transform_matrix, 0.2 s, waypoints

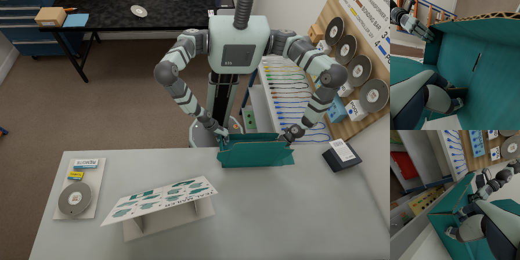R 418 -59 909, 37 1 -93, -4 100 -1, 6, tips 13 31 105, 18 49 105, 4 49 106, -10 50 103. L 488 193 874, 40 1 -92, -1 100 1, 0, tips 10 -30 104, 16 -40 105, 3 -41 105, -11 -42 102. Base. Camera 909 -198 1874, -50 0 -86, 0 100 0
right matrix: -0.927 -0.039 0.374 0.418 -0.038 0.999 0.010 -0.059 -0.374 -0.005 -0.927 0.909; gripper: 0.006; thumb: 0.013 0.031 0.105; index: 0.018 0.049 0.105; middle: 0.004 0.049 0.106; ring: -0.010 0.050 0.103
left matrix: -0.917 -0.011 0.398 0.488 -0.007 1.000 0.011 0.193 -0.398 0.007 -0.917 0.874; gripper: 0.000; thumb: 0.010 -0.030 0.104; index: 0.016 -0.040 0.105; middle: 0.003 -0.041 0.105; ring: -0.011 -0.042 0.102
base: 0.000 0.000 0.000

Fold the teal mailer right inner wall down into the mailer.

right matrix: -0.927 -0.037 0.373 0.419 -0.036 0.999 0.010 -0.060 -0.373 -0.004 -0.928 0.908; gripper: 0.008; thumb: 0.013 0.029 0.105; index: 0.018 0.050 0.105; middle: 0.004 0.051 0.106; ring: -0.010 0.051 0.103
left matrix: -0.919 -0.012 0.393 0.488 -0.009 1.000 0.009 0.193 -0.393 0.005 -0.919 0.871; thumb: 0.014 -0.047 0.098; index: 0.017 -0.031 0.100; middle: 0.004 -0.035 0.102; ring: -0.010 -0.040 0.101
